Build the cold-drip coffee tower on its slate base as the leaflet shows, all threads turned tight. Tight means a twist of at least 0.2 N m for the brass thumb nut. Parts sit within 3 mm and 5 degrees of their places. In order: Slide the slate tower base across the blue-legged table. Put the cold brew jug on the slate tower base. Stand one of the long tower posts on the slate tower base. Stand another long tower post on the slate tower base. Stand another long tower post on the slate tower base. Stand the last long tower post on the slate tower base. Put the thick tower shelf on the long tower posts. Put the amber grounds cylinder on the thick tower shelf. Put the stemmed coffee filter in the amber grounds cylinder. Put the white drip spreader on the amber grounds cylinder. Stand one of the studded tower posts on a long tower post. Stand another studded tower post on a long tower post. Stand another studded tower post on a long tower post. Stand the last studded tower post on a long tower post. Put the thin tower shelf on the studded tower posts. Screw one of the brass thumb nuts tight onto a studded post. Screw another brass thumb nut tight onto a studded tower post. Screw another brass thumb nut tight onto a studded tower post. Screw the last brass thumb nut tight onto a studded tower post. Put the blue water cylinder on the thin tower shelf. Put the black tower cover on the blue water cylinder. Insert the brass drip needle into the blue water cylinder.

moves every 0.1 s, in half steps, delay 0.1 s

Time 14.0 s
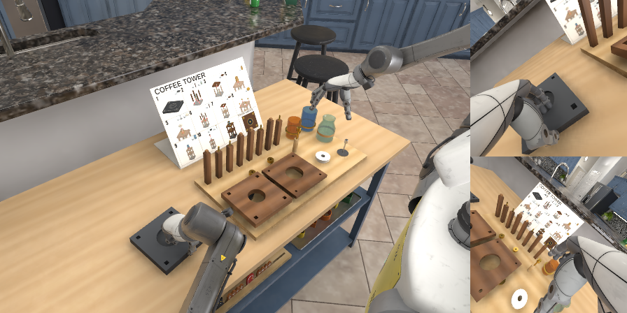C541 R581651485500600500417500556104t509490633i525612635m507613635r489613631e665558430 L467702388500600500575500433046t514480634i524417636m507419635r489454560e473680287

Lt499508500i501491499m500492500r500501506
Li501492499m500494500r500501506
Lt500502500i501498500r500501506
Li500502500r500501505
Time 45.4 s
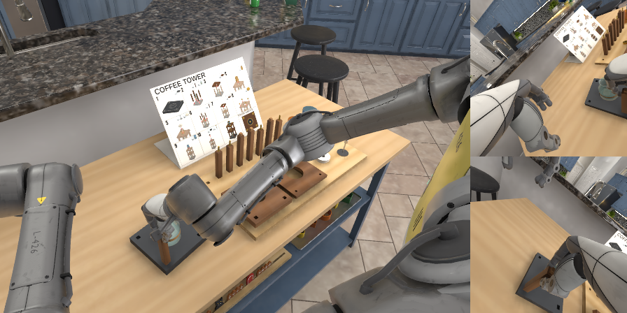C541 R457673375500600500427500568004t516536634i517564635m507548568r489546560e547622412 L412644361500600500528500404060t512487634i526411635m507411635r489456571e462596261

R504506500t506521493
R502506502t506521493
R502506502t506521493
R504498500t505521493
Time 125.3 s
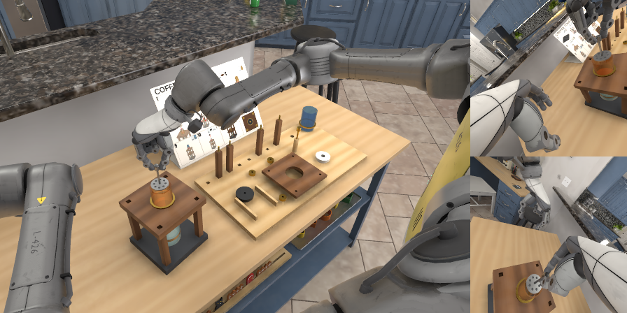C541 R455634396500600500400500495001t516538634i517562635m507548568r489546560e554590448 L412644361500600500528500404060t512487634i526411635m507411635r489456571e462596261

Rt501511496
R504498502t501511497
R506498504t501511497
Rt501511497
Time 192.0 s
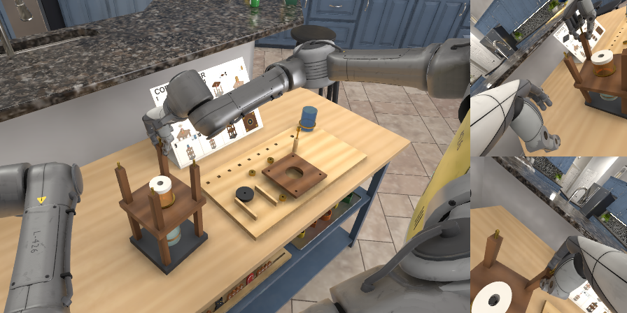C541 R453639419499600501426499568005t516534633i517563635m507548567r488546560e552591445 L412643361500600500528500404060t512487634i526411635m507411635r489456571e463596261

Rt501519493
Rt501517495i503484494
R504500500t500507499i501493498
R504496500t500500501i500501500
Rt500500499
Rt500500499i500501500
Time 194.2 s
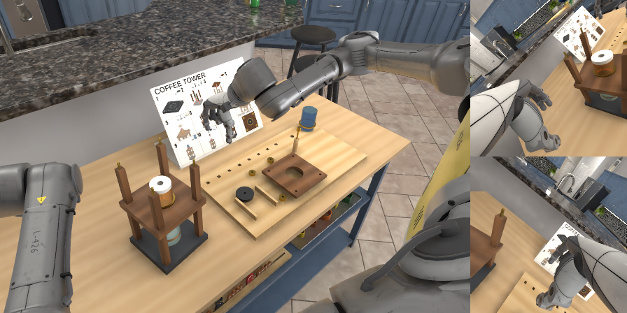C541 R494643441499600500429499571044t512509634i516592636m507547580r489543571e591593468 L412643361500600500528500404060t512487634i526411635m507411635r489456571e463596261

R587550547500504498500
R585548547
R587550547500504500500e590500511
R587550545e588494509
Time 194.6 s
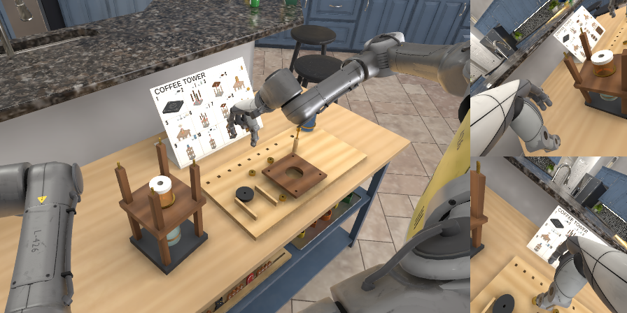C541 R512654451499600500431499573044t512509634i516592636m507547580r489543571e611594471 L412643362500600500528500404060t512487634i526411635m507411635r489456571e463596261

R587550547500504500500
R587548547
R587550545500504498500
R585552545
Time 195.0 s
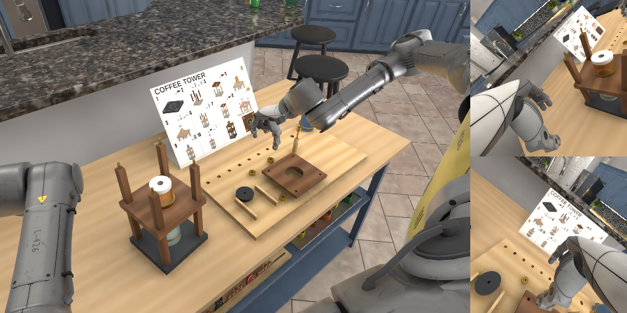C541 R530665461500600500433500574044t512509634i516592636m507547580r489543571e630593471 L412643362500600500528500404060t512487634i526411635m507411635r489456571e463596261

R573562540500504500500e558498492
R563574534
R545578521
R528574513
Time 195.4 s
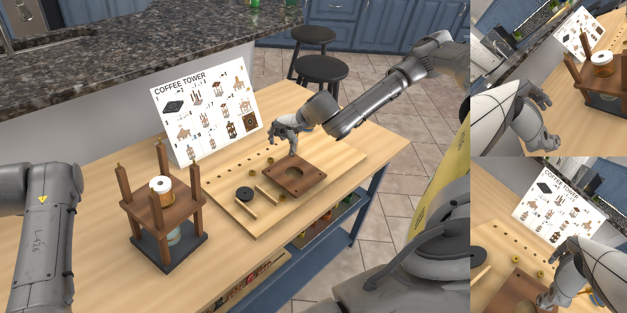C541 R543680469500600500434500575044t512509634i516592636m507547580r489543571e640595468 L412643362500600500528500404060t512487634i526411635m507411635r489456571e462596261

R512558504
R504540500
R502522498
hold
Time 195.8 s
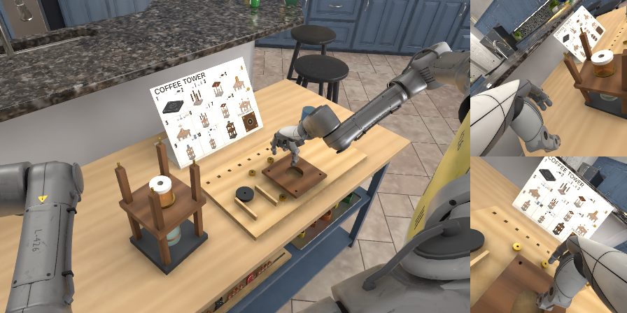C541 R544690470500600500434500575044t512509634i516592636m507547580r489543571e641601466 L412643362500600500528500404060t512487634i526411635m507411635r489456571e462596262

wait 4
R500498498
R498498496
R498498496
hold
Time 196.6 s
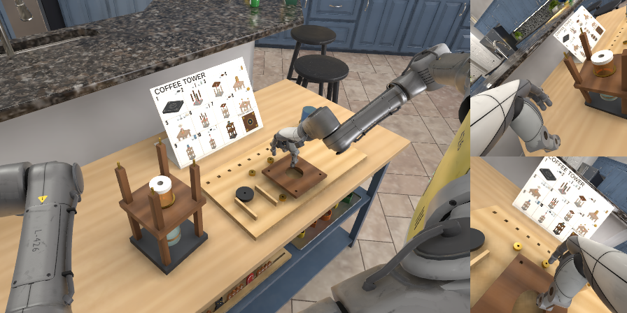C541 R544690469500600500434500575044t512509634i516592636m507547580r489543571e640601466 L412643362500600500528500404060t512487634i526411635m507411635r489456571e462596261

hold
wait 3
R502514498
R504530498t500499500i500499500e490516496
R504534500t500502500i500495500
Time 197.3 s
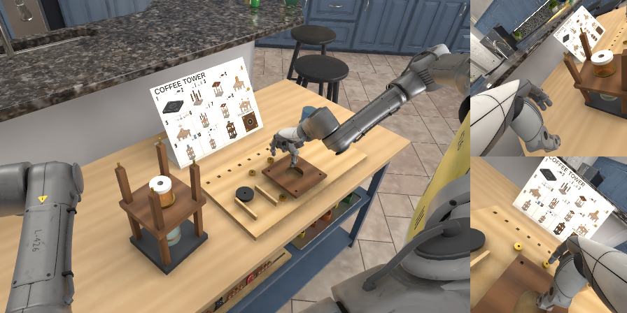C541 R544692469500600500434500575044t512509634i516592636m507547580r489543571e640603465 L412643362500600500528500404060t512487634i526411635m507411635r489456571e462596261

R502526500
R502514498i500495500
Ri500495500
R502498498t500501500i500495500
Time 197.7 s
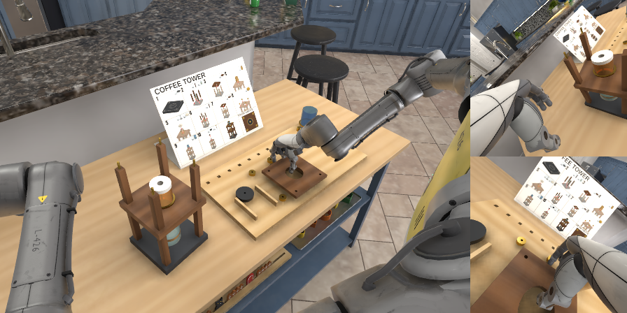C541 R544697469500600500434500575039t512511634i516585636m507547580r489543571e639605465 L412643362500600500528500404060t512487634i526411635m507411635r489456571e462596261

Ri500495500
Rt500502500i500495500
Ri500495500
Rt501502500i500500499
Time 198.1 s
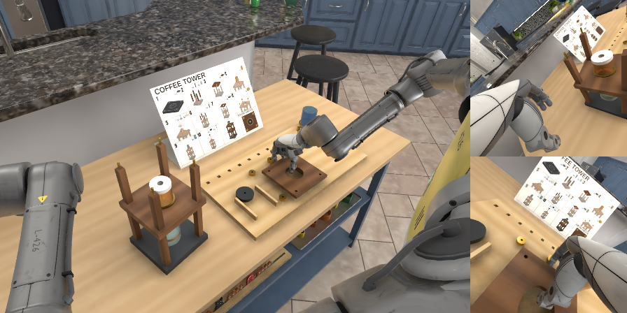C541 R544697469500600500434500575035t512512634i516580636m507547580r489543571e639605464 L412643362500600500528500404060t512487634i526411635m507411635r489456571e462596261

Rt501503500i500501500
Rt501504500
Rt501504500
Rt501504500
Rt500500499
Rt500507499i500492499m500500499r500500499
Rt501516498i502483497m500500497r500500497
Rt502525495i503475493m500500496
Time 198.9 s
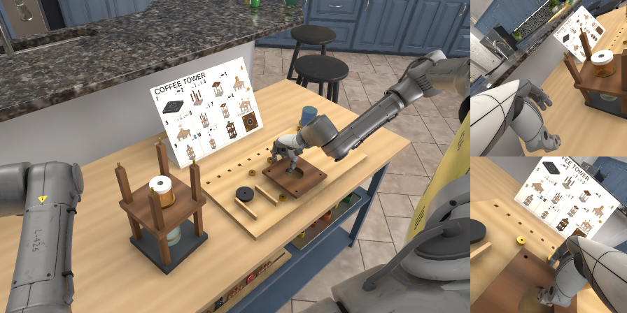C541 R544697469500600500434500575029t513518634i516579636m507547579r489543571e639605464 L412643362500600500528500404060t512487634i526411635m507411635r489456571e462596262

Rt502526495i503475493r500500497
Rt502527494i503474493m500500497r500500497
Rt502527494m500500497r500500497
Rt502527494m500500497r500500497
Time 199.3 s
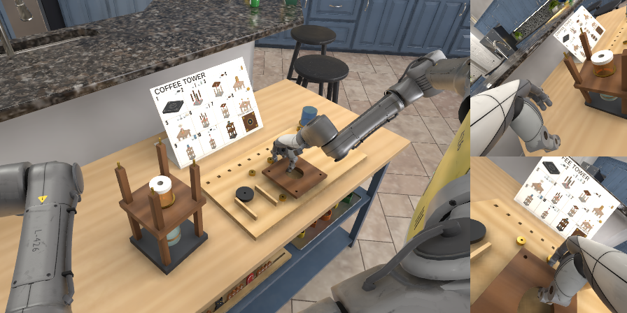C541 R544697469500600500434500575027t513519634i517578635m507547575r489543566e639605464 L412643362500600500528500404060t512487634i526411635m507411635r489456571e462596261

R502496498t502527494m500500497r500501497
R502480500t502527494m500500497r500501497
R502456500t502527494m500500497r500501497
R500430500t502527494m500500497r500501498
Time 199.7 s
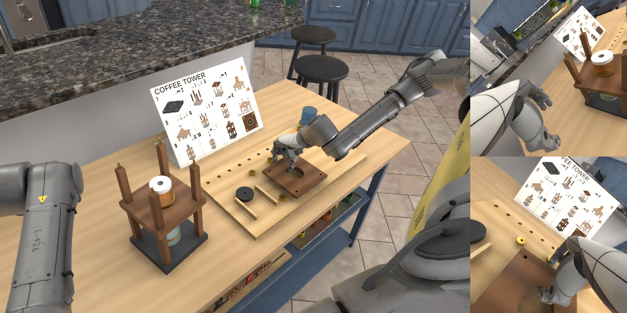C541 R544694469500600500434500575027t513519634i517578635m507547571r489544563e640603465 L412643362500600500528500404060t512487634i526411635m507411635r489456571e462596261

R500414498t502527494m500501498
R500406498t502527494m500501498r500502499e503438520
R500406498t502527494m500501499e501434520
R500406498t502527494e501438516
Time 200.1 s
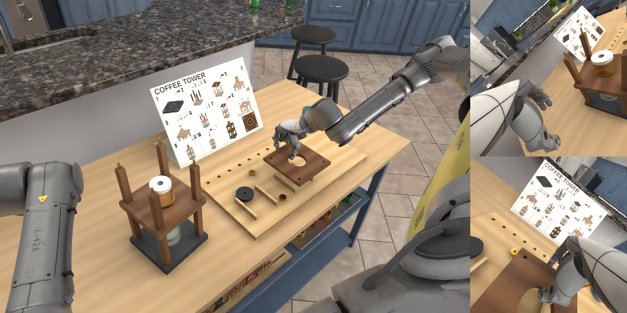C541 R544677469500600501434499575028t513519634i517578635m507548568r489546561e642591469 L412643362500600500528500404060t512487634i526411635m507411635r489456571e463596261

R500408498t502527494e504438514
R496408496t502527494
R492410492t502527494
R477414483t502527494
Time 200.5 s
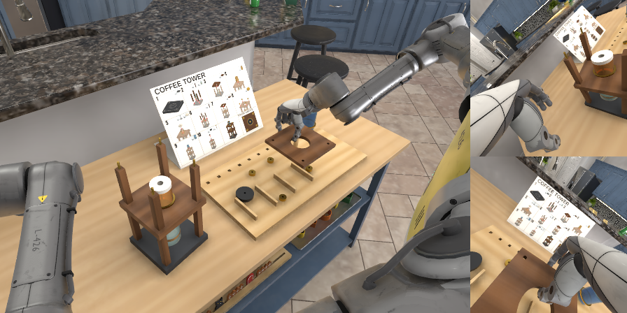C541 R544658469499600501434499575028t513519634i517578635m507549568r489547560e643579471 L412643362500600500528500404060t512487634i526411635m507411635r489456571e463596261

R461420473498498498500t502527494
R441434460t502527494
R426446450500496500500t502527494e414512513
R414456443500496500500t502527494e396520511
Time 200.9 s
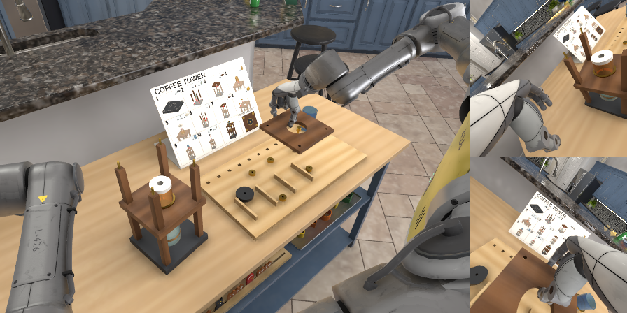C541 R534643463500600500433500575028t513519634i517578635m507549568r489547560e632577474 L412643362500600500528500404060t512487634i526411635m507411635r489456571e463596262

R412460441500496500500t502527494e392520507
R414462441500496498500t502527494
R414462439500496500500t502527494
R414462439500496500500t502527494
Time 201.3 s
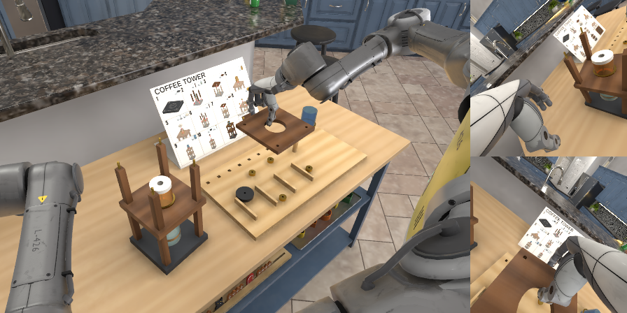C541 R515635451500600500431500573028t513519634i517578635m507549568r489547560e610581474 L412644362500600500528500404060t512487634i526411635m507411635r489456571e462596261

R416462441500496500500t502527494
R414462441500496500500t502527494e391498476
R414462441500496500500t502527494e395492473
R414462443500496500500t502528494e397490467
